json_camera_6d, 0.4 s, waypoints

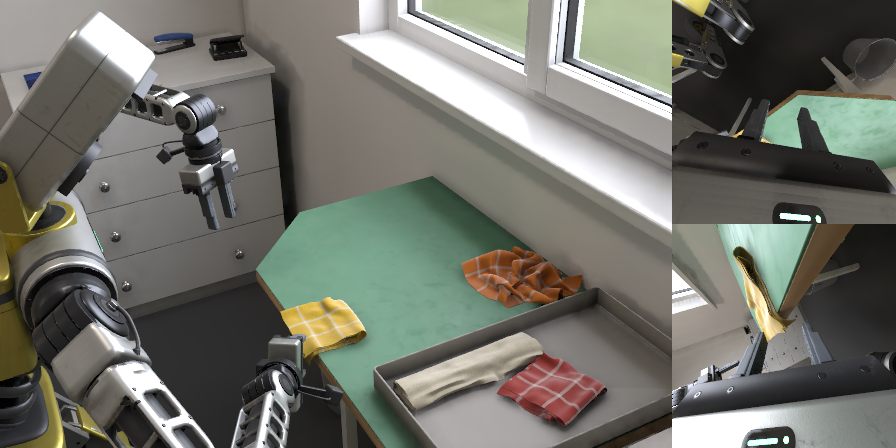R -64 225 1350, 16 -11 98, -1 99 12, 50. L -220 -13 1519, 17 89 43, 50 -45 74, 41. Base. Camera 875, -5 -86 -50
{"right": {"position": [-0.064, 0.225, 1.350], "rotation": [0.986, 0.029, -0.162, -0.010, 0.993, 0.117], "gripper": 0.050}, "left": {"position": [-0.220, -0.013, 1.519], "rotation": [-0.851, -0.091, 0.517, 0.498, -0.450, 0.741], "gripper": 0.041}, "base": [0.000, 0.000, 0.000]}

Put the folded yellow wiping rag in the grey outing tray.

{"right": {"position": [-0.060, 0.224, 1.356], "rotation": [0.984, 0.042, -0.171, -0.016, 0.989, 0.147], "gripper": 0.050}, "left": {"position": [-0.220, -0.013, 1.519], "rotation": [-0.852, -0.091, 0.516, 0.498, -0.450, 0.741], "gripper": 0.041}, "base": [0.000, 0.000, 0.000]}
